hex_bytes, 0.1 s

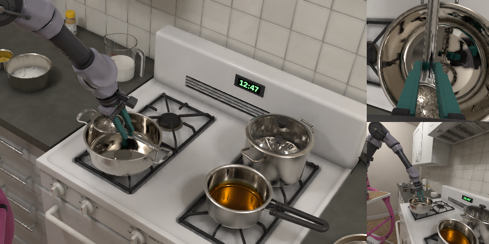R -88 1080 1315, 32 93 15, -55 31 -77, 21. Camera 1203, 4 62 79, 100 -7 0

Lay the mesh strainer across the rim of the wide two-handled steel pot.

7F980D828800800800FFF
